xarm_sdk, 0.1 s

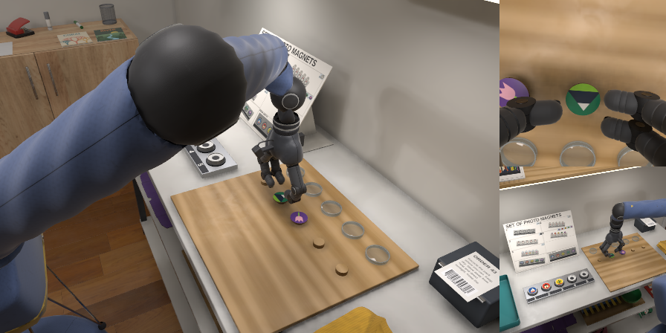R 756 -196 47, 0 1 -100, -2 100 1, 39, tips 0 -32 159, 15 30 160, -15 30 161. Base. Camera 338 -868 672, 36 74 -57, 90 -44 0
arm.set_servo_cartesian([756.1, -196.4, 47.5, 179.5, 0.1, -178.8])
arm.set_gripper_position(216)
arm.move_thumb(0.0, -31.5, 158.6)
arm.move_index(15.2, 29.7, 160.4)
arm.move_middle(-15.2, 29.8, 160.5)
base.move(0.0, 0.0, 0.0)

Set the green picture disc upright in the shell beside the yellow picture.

arm.set_servo_cartesian([756.7, -196.6, 41.3, 179.6, 0.5, -177.6])
arm.set_gripper_position(218)
arm.move_thumb(0.0, -31.2, 158.7)
arm.move_index(15.2, 29.8, 160.3)
arm.move_middle(-15.2, 29.9, 160.5)
base.move(0.0, -0.1, 0.0)
